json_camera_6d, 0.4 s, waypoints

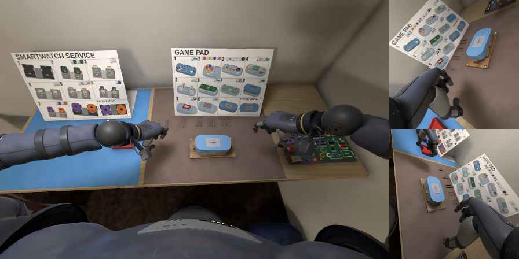R 252 29 569, 1 53 85, -71 -60 38, 47, tips 15 4 123, 15 89 124, 6 43 74, -10 41 66, -22 39 60. L -143 52 631, 0 53 85, -61 67 -42, 20, tips 17 -23 107, 17 -72 108, 6 -43 74, -10 -40 66, -21 -40 59. Base. Head 4 58. Camera 652, 0 -53 -85
{"right": {"position": [0.252, 0.029, 0.569], "rotation": [-0.706, 0.603, -0.370, -0.708, -0.598, 0.376], "gripper": 0.047, "thumb": [0.015, 0.004, 0.123], "index": [0.015, 0.089, 0.124], "middle": [0.006, 0.043, 0.074], "ring": [-0.010, 0.041, 0.066], "little": [-0.022, 0.039, 0.060]}, "left": {"position": [-0.143, 0.052, 0.631], "rotation": [0.791, 0.520, -0.324, -0.612, 0.672, -0.416], "gripper": 0.020, "thumb": [0.017, -0.023, 0.107], "index": [0.017, -0.072, 0.108], "middle": [0.006, -0.043, 0.074], "ring": [-0.010, -0.040, 0.066], "little": [-0.021, -0.040, 0.059]}, "base": [0.000, 0.000, 0.000], "head": [0.070, 1.013]}

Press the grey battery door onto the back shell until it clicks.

{"done": true}
